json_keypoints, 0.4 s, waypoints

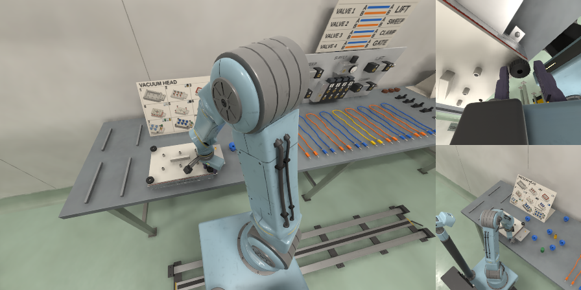R 373 143 78, 0 0 -100, -67 -75 0, 39. Base. Camera 17 168 624, 65 -14 -75, -21 -98 0
{"arm": {"points": [373.0, 142.4, 197.6, 393.0, 164.8, 77.7, 353.7, 120.7, 77.5]}, "base": [0.0, 0.0, 0.000]}

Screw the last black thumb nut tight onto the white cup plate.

{"arm": {"points": [359.4, 145.3, 197.7, 355.6, 175.0, 77.8, 363.2, 116.4, 77.5]}, "base": [0.0, 0.2, 0.000]}
